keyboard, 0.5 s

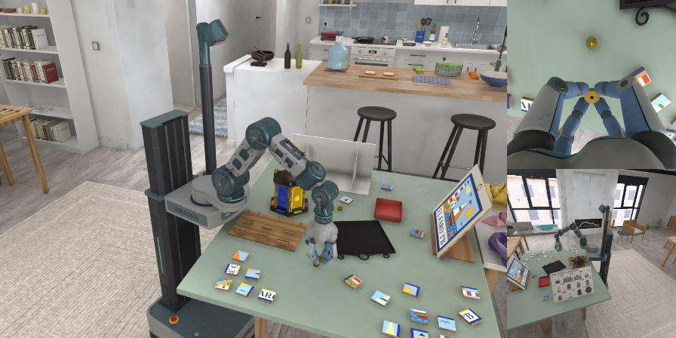R 234 898 1074, 1 100 -1, 67 -1 -74, 19, tips 0 -18 157, 20 0 157, 0 20 157, -19 0 157. Base. Camera 1801, 0 45 89, 100 0 0

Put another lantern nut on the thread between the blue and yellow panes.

> a18 r53 w104 q2 x14
